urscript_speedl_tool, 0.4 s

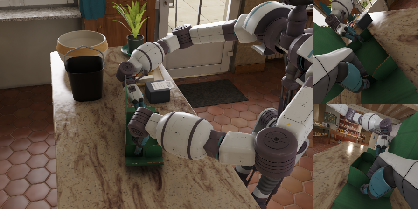R -29 903 1271, 35 89 -31, 5 -35 -94, 0, tips 23 47 153, 25 67 155, 9 57 77. L -49 894 1026, -14 99 -2, 11 -1 -99, 0, tips 20 -48 153, 25 -68 155, 9 -56 79. Base. Camera 938, 2 55 84, 100 -3 0

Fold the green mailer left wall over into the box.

speedl(in_tool([0.000, 0.000, 0.000, 0.00, 0.00, 0.00]), a=5) # right
rq_move(255) # right
set_thumb([0.000, 0.000, 0.000]) # right
set_index([0.000, 0.000, 0.000]) # right
set_middle([0.000, 0.000, 0.000]) # right
speedl(in_tool([0.009, -0.002, -0.008, 0.00, 0.00, 0.00]), a=5) # left
rq_move(255) # left
set_thumb([0.001, 0.010, 0.001]) # left
set_index([-0.001, -0.010, 0.000]) # left
set_middle([0.000, 0.004, 0.000]) # left
set_base([0.000, 0.000, 0.000])
